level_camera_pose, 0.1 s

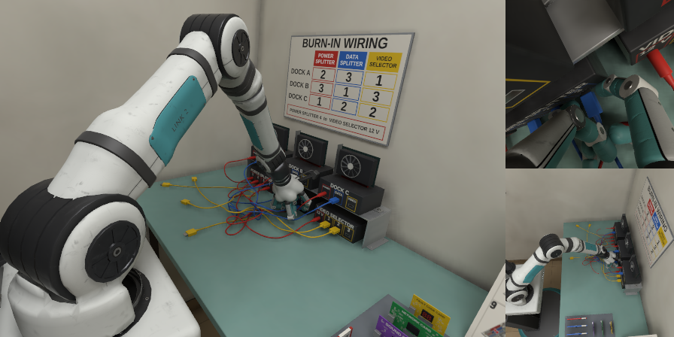R 183 477 889, 46 81 36, -65 59 -49, 39, tips 0 28 100, 21 -5 146, 16 22 108, -16 22 108, -21 -5 146. Base. Camera 1305, 2 36 93, 100 -6 0
R546619472546581536435559451039t500500500i500500500m500500500r500500500l500500500 B500500500

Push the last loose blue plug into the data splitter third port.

R546619472546581537436559451038i498499500l502499500
